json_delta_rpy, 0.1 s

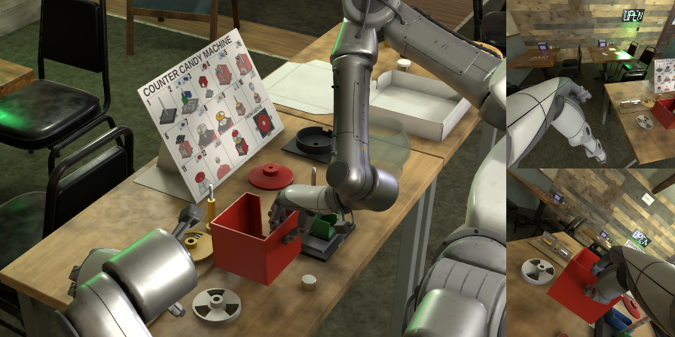R 512 -55 129, 33 2 -94, 94 6 33, 0, tips 17 42 134, 25 58 135, 5 56 136, -12 57 131. L 443 449 392, 8 -54 -84, -99 -14 0, 104, tips 9 10 133, 25 -112 135, 6 -113 135, -11 -113 131. Base. Camera -109 1046 1092, 45 -71 -54, -85 -53 0

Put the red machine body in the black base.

{"right": {"position": {"x": -0.6, "y": 0.2, "z": 4.9}}}
